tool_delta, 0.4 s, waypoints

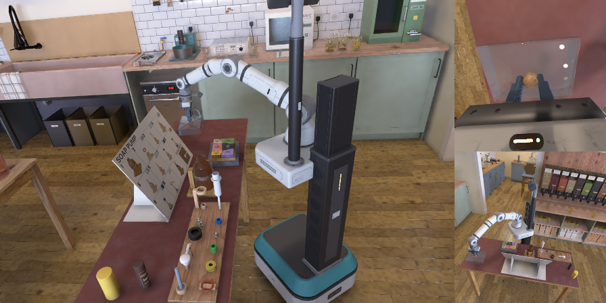R -302 772 1726, 0 100 0, 1 0 -100, 27. Base. Camera 850, -5 51 86, 100 9 0

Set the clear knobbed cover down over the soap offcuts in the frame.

R524540457500500460494 B500500500
